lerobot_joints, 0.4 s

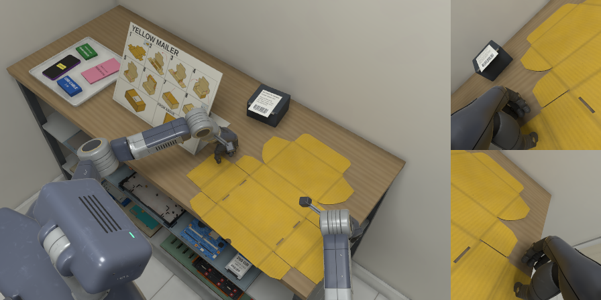R joints 42 76 -80 79 55 -73 41, 608 -220 895, -12 1 -99, 99 -6 -12, 36, tips 15 21 124, 21 72 126, 4 72 125, -12 73 122, -28 75 109. L joints 37 73 -73 71 55 -73 27, 633 214 895, -12 1 -99, -99 7 12, 36, tips 15 -21 125, 21 -72 126, 4 -72 125, -12 -73 122, -28 -75 109. Torso joints 530. Base. Camera -31 -360 2011, 48 41 -78, 65 -76 0
{"right_j1.pos": 41.5, "right_j2.pos": 76.2, "right_j3.pos": -80.0, "right_j4.pos": 78.9, "right_j5.pos": 55.4, "right_j6.pos": -73.4, "right_j7.pos": 40.6, "right_grip.pos": 38, "right_thumb_x.pos": 14.9, "right_thumb_y.pos": 21.2, "right_thumb_z.pos": 124.5, "right_index_x.pos": 20.9, "right_index_y.pos": 72.2, "right_index_z.pos": 125.7, "right_middle_x.pos": 4.1, "right_middle_y.pos": 72.4, "right_middle_z.pos": 125.4, "right_ring_x.pos": -12.4, "right_ring_y.pos": 72.9, "right_ring_z.pos": 121.8, "right_little_x.pos": -27.8, "right_little_y.pos": 75.3, "right_little_z.pos": 109.0, "left_j1.pos": 36.9, "left_j2.pos": 73.2, "left_j3.pos": -73.1, "left_j4.pos": 71.1, "left_j5.pos": 55.0, "left_j6.pos": -72.6, "left_j7.pos": 26.9, "left_grip.pos": 38, "left_thumb_x.pos": 15.1, "left_thumb_y.pos": -21.2, "left_thumb_z.pos": 124.5, "left_index_x.pos": 20.9, "left_index_y.pos": -72.2, "left_index_z.pos": 125.7, "left_middle_x.pos": 4.1, "left_middle_y.pos": -72.5, "left_middle_z.pos": 125.4, "left_ring_x.pos": -12.4, "left_ring_y.pos": -73.0, "left_ring_z.pos": 121.7, "left_little_x.pos": -27.6, "left_little_y.pos": -75.3, "left_little_z.pos": 109.1, "t1.pos": 529.7, "forward.pos": 0.0, "left.pos": 0.0, "turn_left.pos": 0.0}

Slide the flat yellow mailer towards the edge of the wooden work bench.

{"right_j1.pos": 46.7, "right_j2.pos": 74.0, "right_j3.pos": -82.4, "right_j4.pos": 87.9, "right_j5.pos": 53.3, "right_j6.pos": -74.3, "right_j7.pos": 43.5, "right_grip.pos": 37, "right_thumb_x.pos": 15.1, "right_thumb_y.pos": 21.2, "right_thumb_z.pos": 124.5, "right_index_x.pos": 20.9, "right_index_y.pos": 72.1, "right_index_z.pos": 125.7, "right_middle_x.pos": 4.0, "right_middle_y.pos": 72.5, "right_middle_z.pos": 125.4, "right_ring_x.pos": -12.5, "right_ring_y.pos": 72.8, "right_ring_z.pos": 121.8, "right_little_x.pos": -27.9, "right_little_y.pos": 74.9, "right_little_z.pos": 108.8, "left_j1.pos": 44.5, "left_j2.pos": 69.0, "left_j3.pos": -75.6, "left_j4.pos": 85.0, "left_j5.pos": 50.8, "left_j6.pos": -76.0, "left_j7.pos": 33.5, "left_grip.pos": 37, "left_thumb_x.pos": 15.2, "left_thumb_y.pos": -21.3, "left_thumb_z.pos": 124.6, "left_index_x.pos": 20.9, "left_index_y.pos": -72.1, "left_index_z.pos": 125.7, "left_middle_x.pos": 4.1, "left_middle_y.pos": -72.4, "left_middle_z.pos": 125.4, "left_ring_x.pos": -12.4, "left_ring_y.pos": -72.6, "left_ring_z.pos": 121.7, "left_little_x.pos": -27.6, "left_little_y.pos": -75.7, "left_little_z.pos": 108.9, "t1.pos": 530.5, "forward.pos": -0.1, "left.pos": 0.0, "turn_left.pos": 0.0}
